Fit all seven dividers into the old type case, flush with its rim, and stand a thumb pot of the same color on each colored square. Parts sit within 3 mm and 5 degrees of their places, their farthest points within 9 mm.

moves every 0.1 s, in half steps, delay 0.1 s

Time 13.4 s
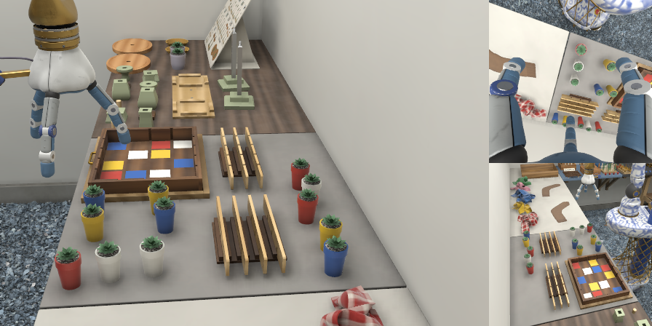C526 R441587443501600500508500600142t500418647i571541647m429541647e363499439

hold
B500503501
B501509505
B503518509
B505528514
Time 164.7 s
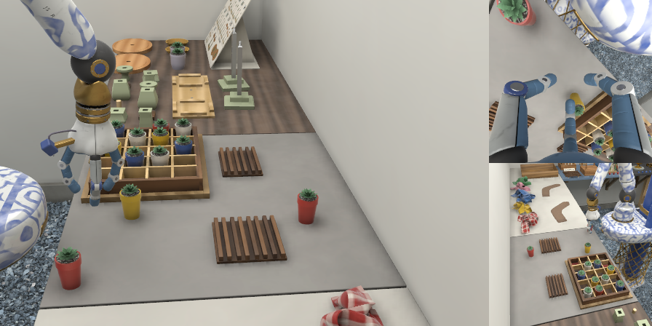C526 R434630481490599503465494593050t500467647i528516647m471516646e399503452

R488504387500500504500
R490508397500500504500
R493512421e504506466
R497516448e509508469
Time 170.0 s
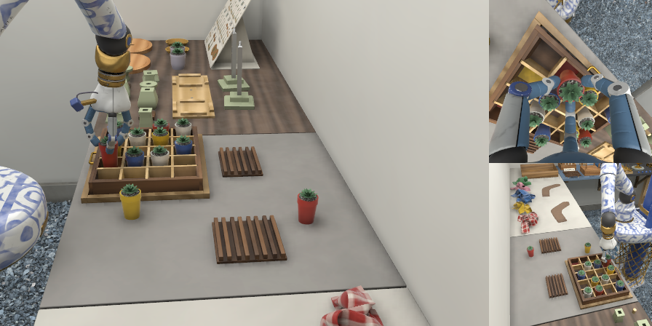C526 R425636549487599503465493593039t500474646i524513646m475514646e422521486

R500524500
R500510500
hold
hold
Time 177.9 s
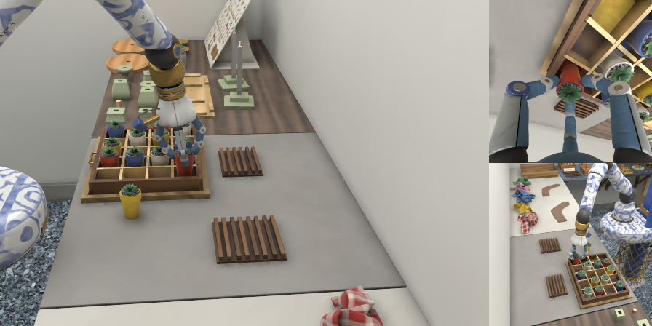C526 R470638541514598512481491598039t500472646i524514646m476513646e428523480

R499522498
R498510501
hold
hold
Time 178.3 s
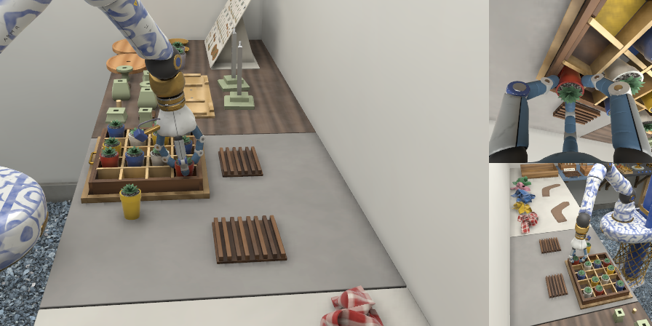C526 R470642541514598512481490598039t500472646i524514646m476513646e430526482

hold
R499500498t500504499i495498499m504497499
Rt500501500i499500500m501500500
R500502500t500499500i501500500m499500500
Rt500498500i502500500m499501500
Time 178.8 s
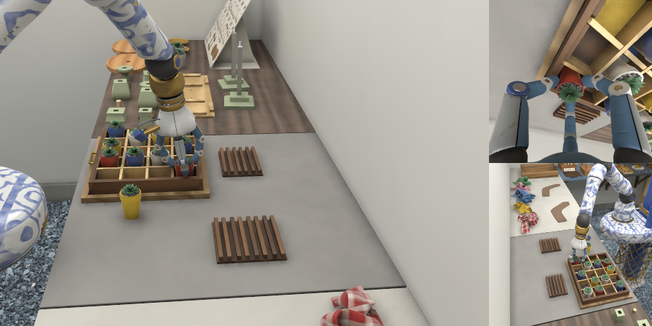C526 R470642541514598512481490598040t500471646i524514646m476513646e430526482

R500496500t500497500i502501500m498501500
R501486497
R499466498t500499500i502501500m498501500
R496452495m498501500
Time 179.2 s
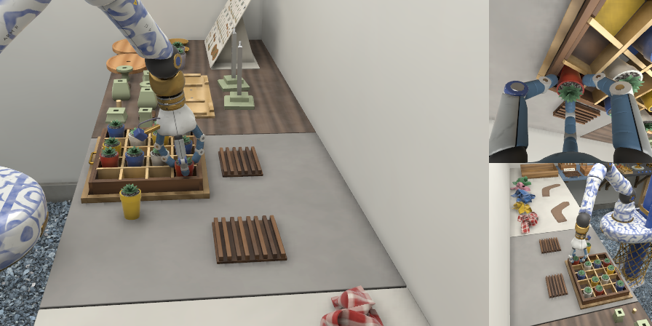C526 R470641541514598512481491598045t500468646i526515646m474515646e430525482

R480454476497500503500i501501500
R462464450496500506500t500499500i501501500m499501500
R441478424491500510500m499501500
R427490404488500513500
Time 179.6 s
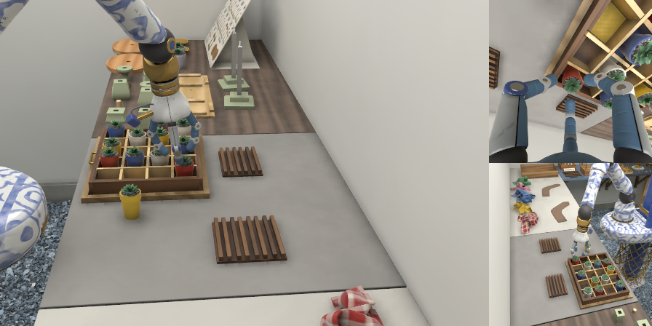C526 R466632536512599511481492598048t500468646i528516646m472516646e424519476

R423498401487500516500
R429504410489500515500
R446510431492500512500
R463514454
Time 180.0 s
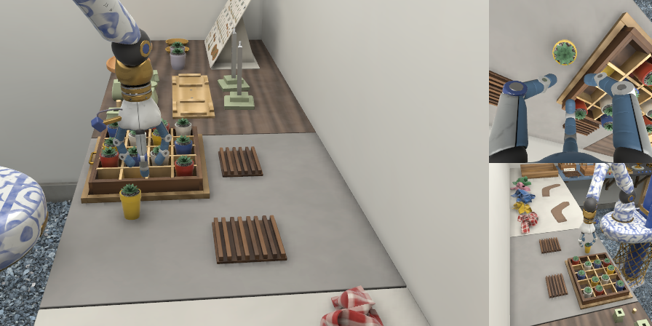C526 R451631515503600503481498598049t500467646i528516646m471516646e416511467

R482514477497500503500
R495510491
hold
hold
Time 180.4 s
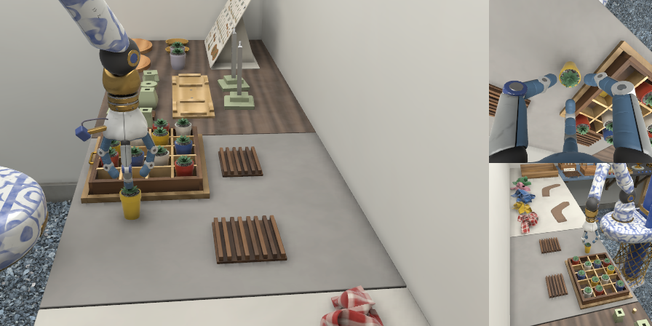C526 R446634509501600501482500598049t500467646i528516646m471516646e414510465

hold
R499510498
R498518494
R498526494
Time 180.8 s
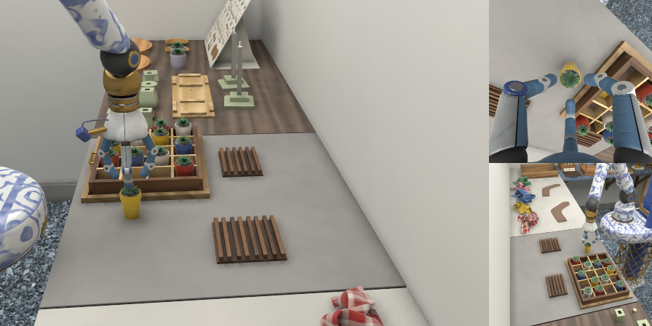C526 R446635509501600500481500598049t500467646i528516646m471516646e415510466

R497530499
R498532501
R500526500
R499514498
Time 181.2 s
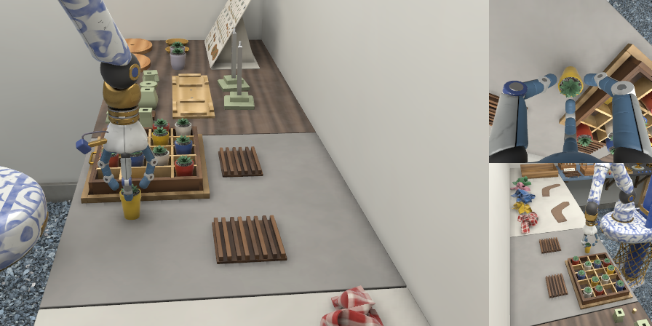C526 R446641508500600500482500598049t500467646i528516646m471516646e419513468

hold
R500500500
R500500500
Rt500502500i498499500m502499500
R500500500t500504500i496498500m504498500
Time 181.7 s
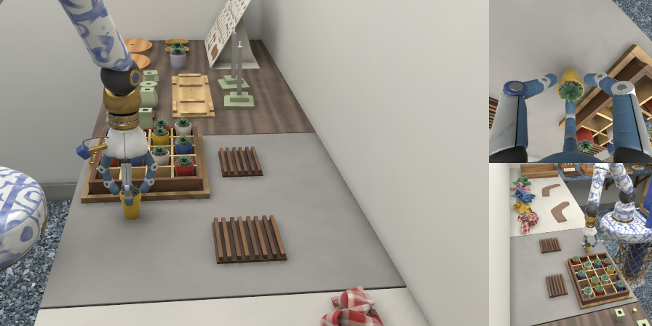C526 R446643508500600500482500598049t500467646i528516646m471516646e420514469

R500502500
Rt500504500i496498500m504498500
R500502500t500501500i498499499m502499499
R500500500t500503499i495497498m506497498
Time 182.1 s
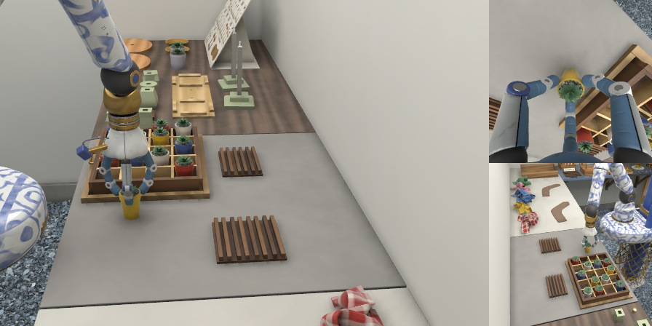C526 R446644508501600500482500598042t500472646i525514646m474515647e420514469

R500498500t500506498i491495496m510494496
R500490500t500507497i491495496m510494496
R498476501
R497452510
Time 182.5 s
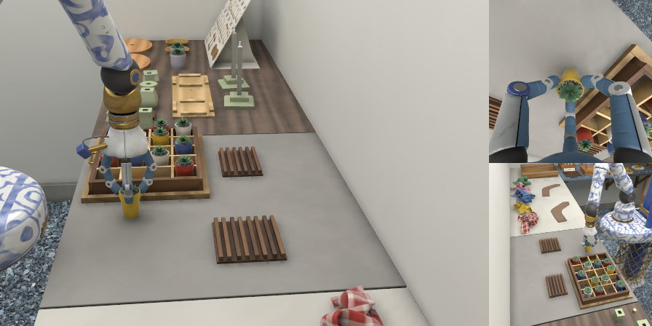C526 R446642508500600500481500598039t500472646i524513645m476514646e420514469

R499432524t500506498i492496497
R496434555
R491450583
R489474601
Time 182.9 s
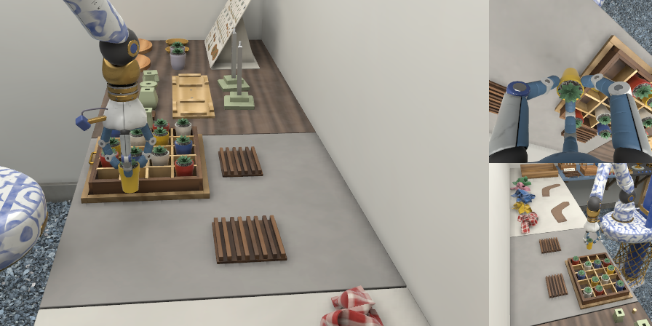C526 R444630516501600500482500598039t500472645i524513645m476514646e413509467

R488496601
R490508581
R494514552
R498512522
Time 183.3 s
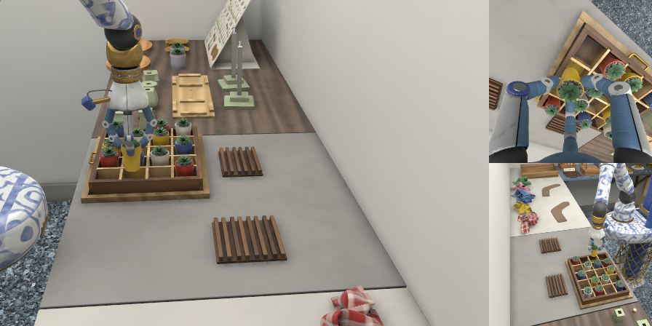C526 R442629535500600500482500598039t500472645i524513645m476514646e416513477

R500508506
R500504500
hold
hold
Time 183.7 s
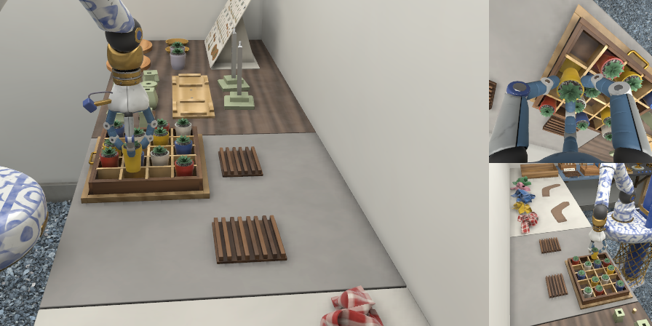C526 R441631537500600500482500598039t500472645i524513645m476514646e418515480

R500498500
R500500500
R500512500
R502528499
R502540499
R500544500
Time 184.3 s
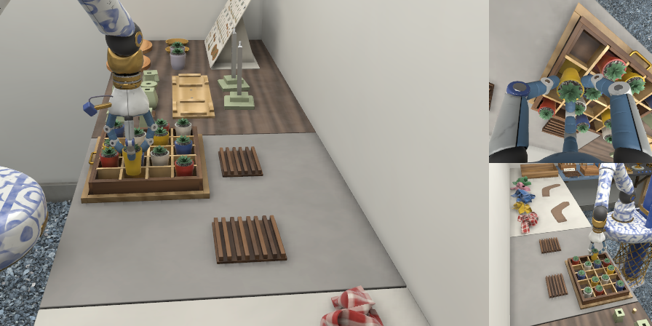C526 R442634537500600500482500598039t500472645i524513645m476514646e419516481

R497536499
R499524498
R500512500
R500502500
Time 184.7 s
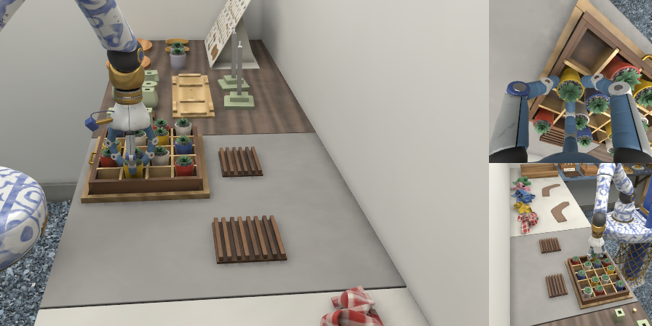C526 R442642537500600500481500598039t500472645i524513645m476514646e422520484

hold
hold
R500502500t500505499i494497499m506496498
Rt500502499i498499499m502499499
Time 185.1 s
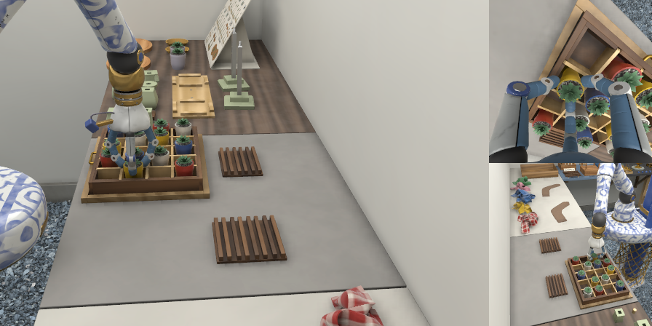C526 R442642537500600500481500598039t500472645i524513645m476514646e422520484

Rt500499500i501500500m499500500
Rt500498500i501501500m499501500
R500490500t500498500i502501500m499501500
R499472498t500498500m499501500
R499448496e485478472
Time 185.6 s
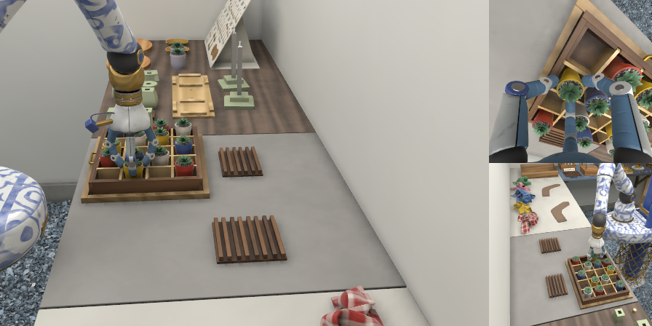C526 R442641537500600500482500598043t500470646i525514646m474515646e422520484

R494430496i501501500m498501500
R488426490t500498501i502501501
R478432483i502502501
R478452483m499501501
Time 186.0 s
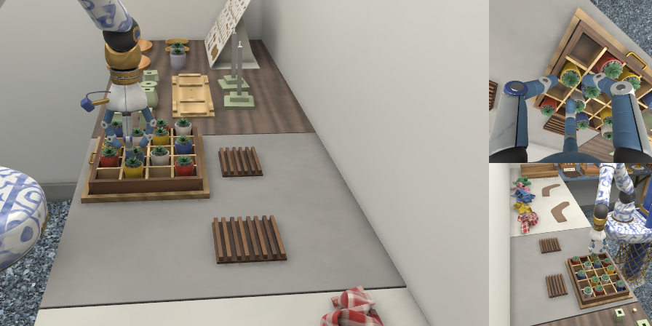C526 R440628536501600501482500598046t500469646i527515646m472516646e416513477

R484472487
R493488494
Ri501500500
hold
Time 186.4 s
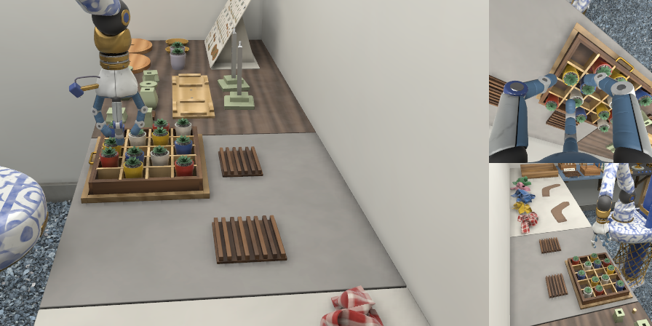C526 R437621533501600501482499598049t500467647i528516647m471517647e410509473

hold
hold
Rt500499500
hold
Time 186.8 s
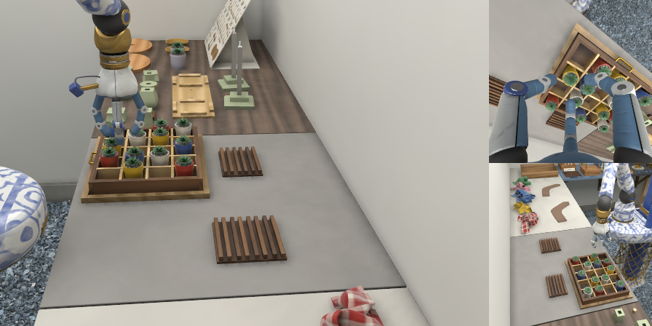C526 R437621533500600500482500598050t500467647i529516647m471517647e410509473

hold
hold
hold
hold
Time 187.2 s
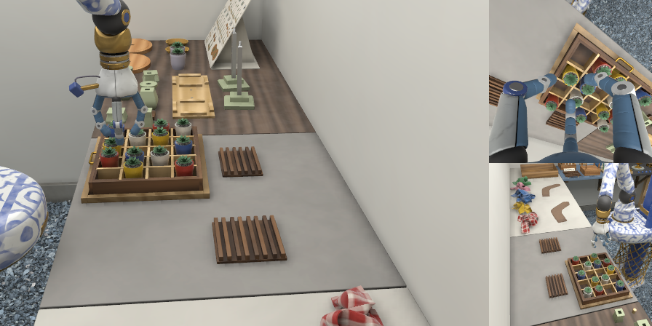C526 R437621533500600500482500598050t500467647i529516647m471517647e410509473

done
